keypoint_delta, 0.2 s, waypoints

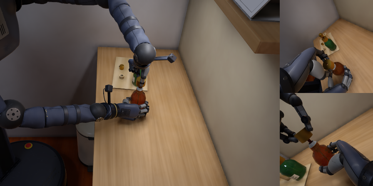R 77 804 875, 34 34 88, 93 0 -36, 59, tips 16 10 124, 21 83 125, 5 84 125, -12 84 122, -28 80 110. L 77 680 872, 1 100 0, 9 0 -100, 32, tips 16 -23 124, 24 -71 126, 6 -70 125, -10 -43 56, -22 -42 51. Base. Camera 865, 7 65 76, 99 -11 0

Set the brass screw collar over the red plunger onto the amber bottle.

R500500500514500495486500506t501538492i499479497m500486497r500494499l500500500 L500513500499501515502501484t501488498i499507499m500506498r500500500l500500500
